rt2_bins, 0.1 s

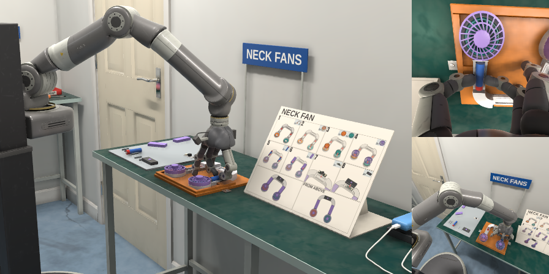R 329 -608 830, 0 0 -100, 27 96 0, 15, tips 0 -21 159, 30 95 176, 0 17 160, -30 95 176. Camera -985 -1645 1378, 75 62 -24, 64 -77 1

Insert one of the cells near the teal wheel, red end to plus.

0 128 128 130 128 128 128 240 128 133 127 128 152 113 128 124 127 128 151 113
